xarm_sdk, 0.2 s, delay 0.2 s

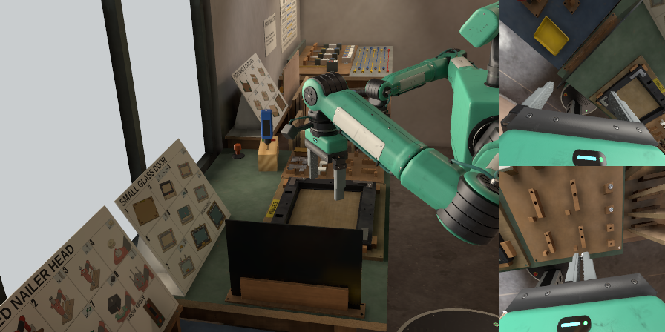R 371 -397 80, 0 -1 -100, 1 -100 1, 8. L 462 420 308, -1 0 -100, 56 -83 0, 110. Base. Camera 342 1461 821, 25 -88 -41, -97 -25 -6
right.set_servo_cartesian([371.1, -397.3, 80.1, 179.6, -0.3, 0.5])
right.set_gripper_position(60)
left.set_servo_cartesian([462.1, 419.7, 308.3, -179.8, 0.4, 33.8])
left.set_gripper_position(850)
base.move(0.0, 0.0, 0.0)

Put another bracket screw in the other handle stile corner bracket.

right.set_servo_cartesian([380.7, -279.8, 83.8, 179.9, -0.4, 0.5])
right.set_gripper_position(0)
left.set_servo_cartesian([462.5, 420.3, 308.1, -179.9, 0.4, 33.8])
base.move(-0.2, 0.0, 0.0)
